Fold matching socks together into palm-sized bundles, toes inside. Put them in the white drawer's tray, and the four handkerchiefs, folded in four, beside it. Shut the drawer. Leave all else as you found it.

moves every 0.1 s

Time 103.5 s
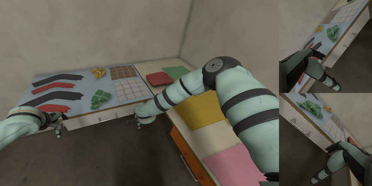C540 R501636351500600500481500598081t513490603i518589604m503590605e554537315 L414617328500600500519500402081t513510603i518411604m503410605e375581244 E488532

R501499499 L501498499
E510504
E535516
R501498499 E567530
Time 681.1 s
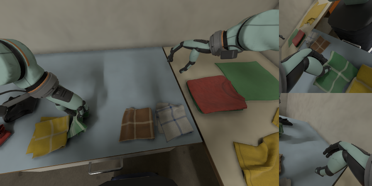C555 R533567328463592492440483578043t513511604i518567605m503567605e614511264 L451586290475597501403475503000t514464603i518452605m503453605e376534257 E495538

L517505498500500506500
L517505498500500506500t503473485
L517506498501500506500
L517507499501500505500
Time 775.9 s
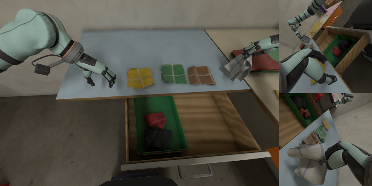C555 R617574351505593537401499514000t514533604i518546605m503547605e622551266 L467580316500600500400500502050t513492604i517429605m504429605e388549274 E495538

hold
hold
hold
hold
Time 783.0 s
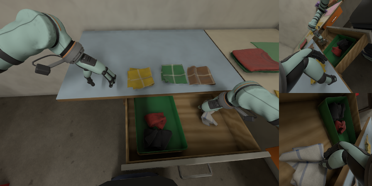C555 R581622314535586538408539497000t514532605i518545605m503545606e629572241 L467580316500600500400500502050t513492604i517429605m504429605e389549274 E495538

R485509498501500495500
R486509498501500496500
R487509498500500496500
R488510498500500496500
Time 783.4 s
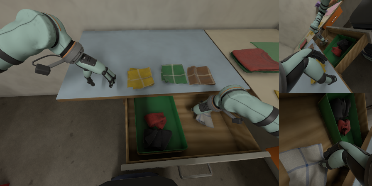C555 R575627314541583539411545497000t514532605i519545605m503545606e626576245 L467580316500600500400500502050t513492604i517429605m504429605e389549274 E495538

R489510498500500496500
R489509498500499497500
R490509499501499497500
R491509499501500497500
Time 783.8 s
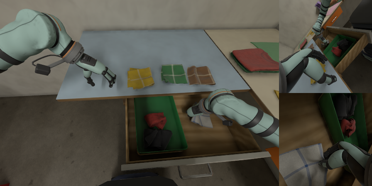C555 R571632314545580539414550497000t514532605i519545605m503545606e623581248 L467580316500600500400500502050t513492604i517429605m504429605e389549274 E495538

R491507498500500497500
R493505498500500497500
R496502499
hold
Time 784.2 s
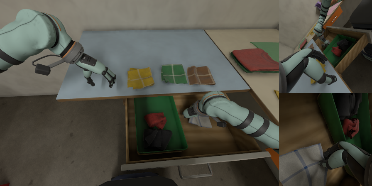C555 R569635313548579539415553497000t514532605i519545605m503545606e620584250 L467580316500600500400500502050t513492604i517429605m504429605e389549274 E495538

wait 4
R501499500
hold
hold
R500498499
hold
R500498499500500501500t500516494i498491496m500495497
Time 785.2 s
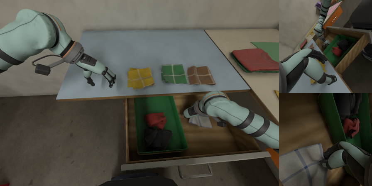C555 R569635313548579539415553497000t514532605i519545605m503545606e621584250 L467580316500600500400500502050t513492604i517429605m504429605e389549274 E495538

R500498499500500502500t500509497i499495498m500498498
R500498499500500504500t499500499i499503499m500504499
R499498499500500505500t499497500i500504500m500505500
R499498499500500505500t499495500i500505500m501506500
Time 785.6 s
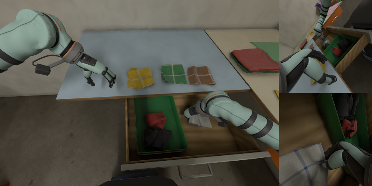C555 R569635313543581539412548497003t513532604i518547605m503548605e621584248 L467580316500600500400500502050t513492604i517429605m504429605e389549274 E495538

R499498499500500506500t499494500i500506500m500505500
R498498500500500507500t500494500i500505500m500505500e500505495
R498498499500500507500t500496500i500504500
R498498499499500507500t500496500i500504500m500504500
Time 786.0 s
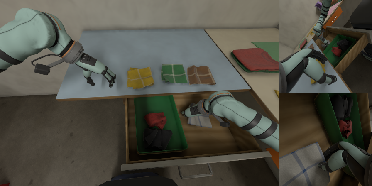C555 R568634313535585539408539497015t513525604i518553605m503553605e622584245 L467580316500600500400500502050t513492604i517429605m504429605e389549274 E495538

R498497499499500507500
R498497499500500507500t500496500i500504500m500504500
R498498499500500507500
R498498499500500507500t500497500i500503500m500503500
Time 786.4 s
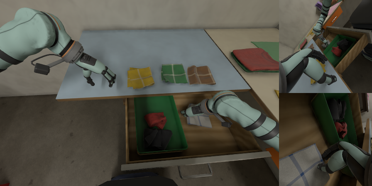C555 R567634313525589538404529497023t512522604i518557605m503557605e623584243 L467579316500600500400500502050t513492604i517429605m504429605e389549274 E495538

R497497499500500507500
R496496499500500508500t500498500
R496496498500500509500
R496495499500500509500i500501500m500501500
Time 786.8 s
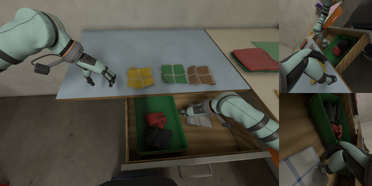C555 R565633313514591538401517497027t512520604i518559605m503559605e623585240 L467580316500600500400500502050t513492604i517429605m504429605e389549274 E495538

R497495499500500508500
R499491498500500507500
R500486498500500506500
R501481498500500505500
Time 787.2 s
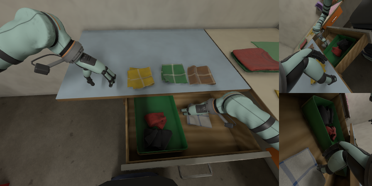C555 R564629313504593538400506497028t512519604i518560605m503560605e624584238 L467580316500600500400500502050t513492604i517429605m504429605e389549274 E495538

R501477498500500505500
R501475499500500504500
R502474500500500503500e504490502
R503471500499500503500e504488503
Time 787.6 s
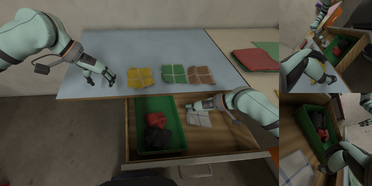C555 R565619313498593538400499497028t512519604i518560605m503560605e627579237 L467580316500600500400500502050t513492604i517429605m504429605e389549274 E495538

R505467500
R507466501500500502500
R508467502
R509469502500500502500
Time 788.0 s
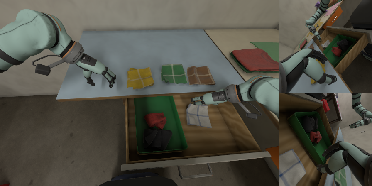C555 R568605314496593537400497497028t512519604i518560605m503560605e630571238 L467580316500600500400500502050t513492604i517429605m504429605e389550274 E495538

R510473503500500502500
R511478506499500502500t500499500i500501500
R513481512498501502500
R515484521497501501500t500498500m500501500
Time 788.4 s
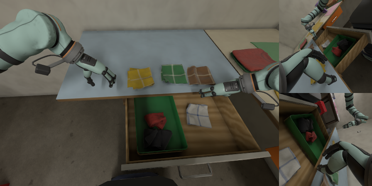C555 R573596317493593536400493497029t512519604i518560605m503560605e631565240 L467580316500600500400500502050t513492604i517429605m504429605e389550274 E495538

R517485528497501501500i500501500
R518486532496501502500i500501500m500502500
R518488532496501502500t501499500
R515491527497501501500t501498500i500502500m500502500
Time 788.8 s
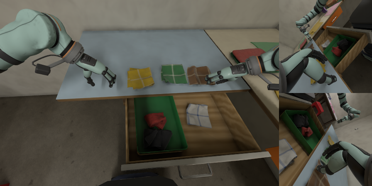C555 R581590331490595529400490499031t512518604i518561605m503562605e628562252 L467580316500600500400500502050t513492604i517429605m504429605e388549274 E495538

R510493519498501500500
R505495511499501500500i500501500
R502497504
hold
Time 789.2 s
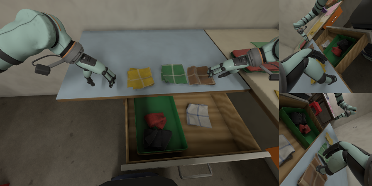C555 R584589337490596527401489500034t513516604i518563605m503563605e625562257 L467580316500600500400500502050t513492604i517429605m504429605e388549274 E495538

hold
hold
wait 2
R498498498
hold
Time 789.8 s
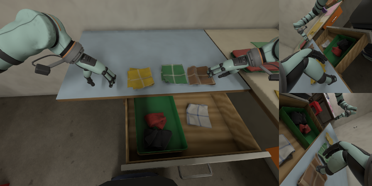C555 R584589336490596527401489500034t513516604i518563605m503563605e626562257 L467580316500600500400500502050t513492604i517429605m504429605e388549274 E495538

R499498499
hold
hold
R503500506t500501500
R507503514499500500500
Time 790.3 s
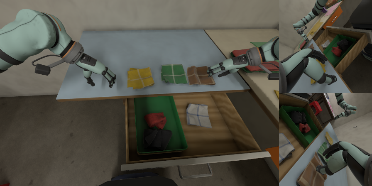C555 R585589339490596527401489500034t513516604i518563605m503563605e625562259 L467580316500600500400500502050t513492604i517429605m504429605e388549274 E495538

R512506523498501501500i500499500m500499500
R515508531498501501500i500501500m501500500
R516510533498501500500i500499500m500499500
R515511530
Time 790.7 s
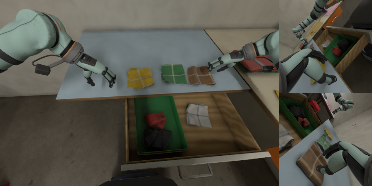C555 R592594352488596523401487501033t513517604i518562605m504562605e617564271 L467580316500600500400500502050t513492604i517429605m504429605e388549274 E495538

R510510520499501499500
R505510510
R502510503
R500511500
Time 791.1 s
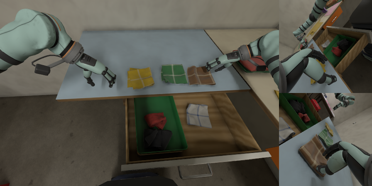C555 R594600357488597522401488502032t513517604i518562605m503562605e611565278 L467580316500600500400500502050t513492604i517429605m504429605e388549274 E495538

R500511499
R499512499500500500500
R499511499
R499508498
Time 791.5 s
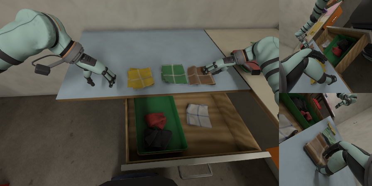C555 R594606357488597522401487502032t513517604i518562605m503562605e609567278 L467580316500600500400500502050t513492604i517429605m504429605e388549274 E495538

R499505498
R500503498
hold
R499501499
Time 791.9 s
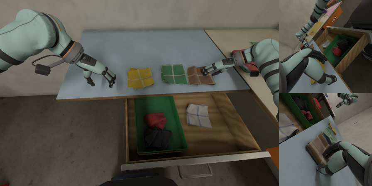C555 R595607357489597523401488502032t513518604i518562605m503562605e609568278 L467580316500600500400500502050t513492604i517429605m504429605e389549274 E495538

L500499500
Rt500499500
Rt500500501i500499500m500498500
Rt500503500i500498500m500499500
R498501499t501509499i500494499m500497499
R498501499500500501500t501517496i500489498m500495499
R497501499t502517496m500494499
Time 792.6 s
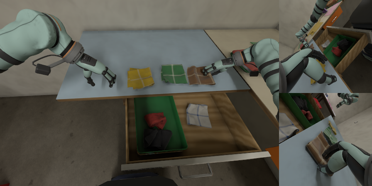C555 R594607357489597523401488502022t512524603i518556604m503559604e609568279 L467580316500600500400500502050t513492604i517429605m504429605e389550274 E495538

Rt502515496i499491498m500494499
R498498498500500501500i499494498m500495499
R498498498t500504499i500495499
Rt499497502i500500501m500499501
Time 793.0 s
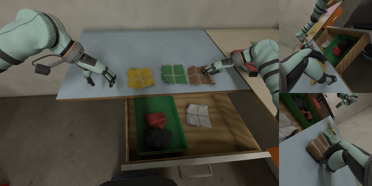C555 R594607357488597522401487502003t514536600i517549603m503553604e609569278 L467580316500600500400500502050t513492604i517429605m504429605e389549274 E495538

Rt499493503i501502502
R498499498500500501500i500502501
Ri500501501m500499501
R498499499t500499501m500499500
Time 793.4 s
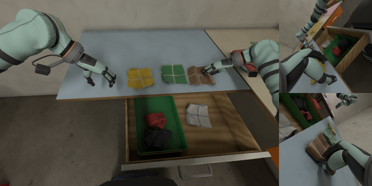C555 R593607357487597522401486502009t513531603i517551604m503553605e609569278 L467580316500600500400500502050t513492604i517429605m504429605e389549274 E495538

R498499499t500501500i500499500m500498500
R498500499t500503499i500497499m500498499
R498500499t501508498i500494498m500496499
R498500498500500501500t502510497i500493498m500496499
